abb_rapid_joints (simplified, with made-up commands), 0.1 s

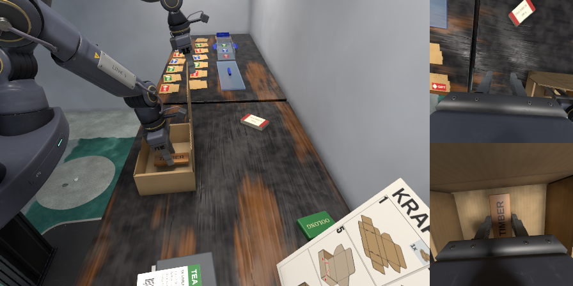R joints -22 62 4 90 -51 36 67, 514 11 818, 21 -1 -98, -2 -100 0, 44. L joints -7 39 -18 72 -9 57 -4, 610 281 1004, 20 0 -98, -1 -100 -1, 40. Torso joints 530. Base. Camera 598 -567 1307, 8 78 -61, 99 -12 -2
T_ROB_R: MoveAbsJ [-21.6,61.8,4.4,90.1,-51.2,36.0,67.0], v10, fine, tool0;
T_ROB_R: g_MoveTo 44.4;
T_ROB_L: MoveAbsJ [-7.5,39.1,-17.6,71.7,-9.2,56.7,-3.5], v10, fine, tool0;
T_ROB_L: g_MoveTo 39.7;
Set_torso [530.4];
Set_base [0.0,0.0,0.0];

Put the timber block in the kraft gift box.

T_ROB_R: MoveAbsJ [-21.7,63.4,3.4,89.8,-52.0,34.3,67.9], v100, fine, tool0;
T_ROB_R: g_MoveTo 41.5;
Set_base [-0.1,0.0,0.0];
